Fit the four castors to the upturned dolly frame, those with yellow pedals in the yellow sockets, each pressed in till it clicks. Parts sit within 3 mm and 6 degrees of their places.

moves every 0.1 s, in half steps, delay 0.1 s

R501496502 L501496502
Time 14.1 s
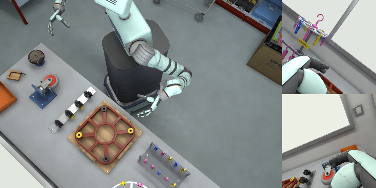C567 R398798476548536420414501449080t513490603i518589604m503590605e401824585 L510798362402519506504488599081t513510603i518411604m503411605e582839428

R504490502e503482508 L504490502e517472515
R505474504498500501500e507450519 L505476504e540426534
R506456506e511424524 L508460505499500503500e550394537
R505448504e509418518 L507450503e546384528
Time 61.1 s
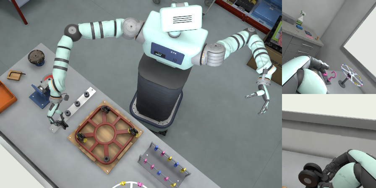C567 R408826346541577450423499436013t513524604i518550605m503551605e424774453 L650781357421519442440488579081t513510603i518411604m503411605e670796471

R584496442499500498500t500507498
R584496442
R582496443499500498500m500498499
R583496445
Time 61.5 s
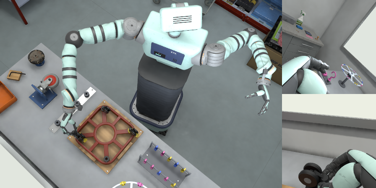C567 R427826333542576450423500436013t513524604i518550606m504551605e426773442 L650781357421519442440488579081t513510603i518411604m503411605e670796471

R583496445499500498500
R582496443
R582496443497500499500e534510438
R583496445
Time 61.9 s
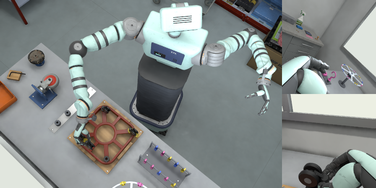C567 R445826319542576450424500436013t512524604i518550606m504551605e432777430 L650781357421519442440488579081t513510603i518411604m503411605e670796471

R582498446499500498500
R573516451
R561532459
R542534473t501508498i500494498m500496499
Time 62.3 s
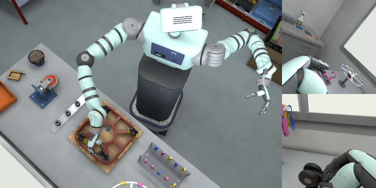C567 R462829307543575450424501435013t512524604i518550606m504551605e441780416 L650781357421519442440488579081t513510603i518411604m503411605e670796471

R520528487t501509498
R506514498497500499500t501508498
Rt501507498i500496498m500497498
hold
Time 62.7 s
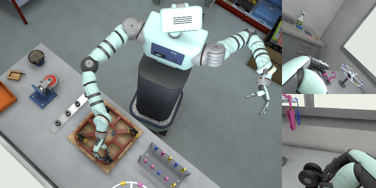C567 R467834304543575449424500435013t513524604i518550605m503551606e446785411 L650782357420519442440488579081t513510603i518411604m503411605e670796471

Rm500498499
Ri499496499
hold
hold
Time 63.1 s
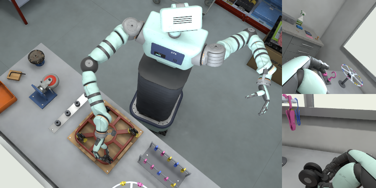C567 R467834304543575449424500435013t513524604i518551605m503551605e446785411 L650781357420519442440488579081t513510603i518411604m503411605e670796471

R498498504
hold
hold
hold
R499510503500496500500
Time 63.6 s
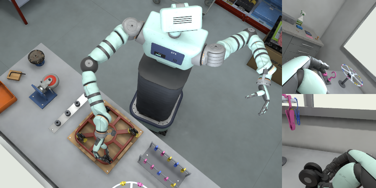C567 R467834304543575449424500435013t513525604i518551605m503551605e446786412 L650781357420519442440488579081t513510603i518411604m503411605e670796471

R498522501498494501500e504508500
R498524501497496499500
R499522503
R499522503500498500500
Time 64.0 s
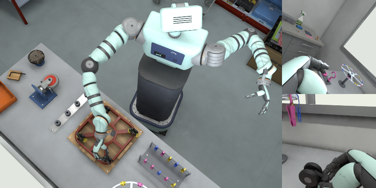C567 R466839304545574450426500433013t513525604i518551605m503551605e446787411 L650781357420519442440488579081t513510603i518411604m503411605e670796471

R499518503
R499508503
hold
hold
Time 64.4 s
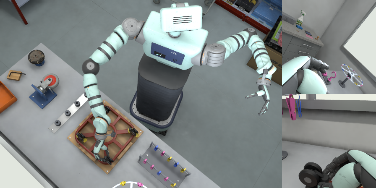C567 R467843304545574450426500433013t513525604i518551605m503551605e447790411 L650781357420519442440488579081t513510603i518411604m503411605e670796471

R499502503t500510498i500493498m500496499
R499506503t502520493i499486495m500492497
R499508503500502500500t503532485i499478490m501488494
R499508503t504533483i499477488
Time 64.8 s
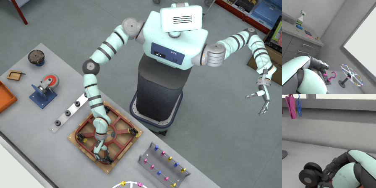C567 R467844304545574450426500433012t513525604i518550605m503551605e447791411 L650781357420519442440488579081t513510603i518411604m503411605e670796471

R499512503t504534483i499476488m501487494
R499514503
R498520504t504537479i499474486m501486493
R498526501t505541475i498471483m501484492
